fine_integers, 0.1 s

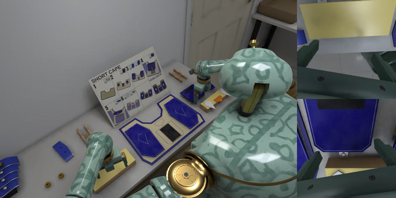R 446 -286 838, -1 0 -100, 23 -97 0, 110. L 371 358 915, -1 0 -100, -27 -96 0, 110. Base. Camera -51 420 1746, 56 -38 -74, -63 -78 -8
44565,-28575,83843,-31197,-3565,109,10996,37134,35761,91491,-31108,4351,182,10984,0,0,0

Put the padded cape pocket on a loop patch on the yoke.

44939,-28526,83523,-31202,-3563,91,10942,37131,35778,91485,-31105,4350,185,10984,-4,6,1
